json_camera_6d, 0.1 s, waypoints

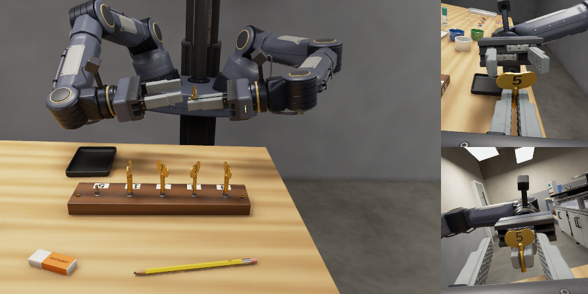R -93 -117 709, 99 -17 3, 12 58 -80, 50. L -56 -92 722, -99 10 7, 1 -51 86, 6. Camera 356, 7 -91 -41
{"right": {"position": [-0.093, -0.117, 0.709], "rotation": [-0.115, -0.795, -0.596, 0.122, 0.584, -0.802], "gripper": 0.050}, "left": {"position": [-0.056, -0.092, 0.722], "rotation": [-0.127, -0.852, -0.508, 0.008, -0.513, 0.858], "gripper": 0.006}}

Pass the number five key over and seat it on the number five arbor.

{"right": {"position": [-0.119, -0.116, 0.713], "rotation": [-0.033, -0.798, -0.602, 0.024, 0.601, -0.799], "gripper": 0.050}, "left": {"position": [-0.070, -0.081, 0.707], "rotation": [-0.138, -0.835, -0.532, -0.116, -0.520, 0.846], "gripper": 0.000}}
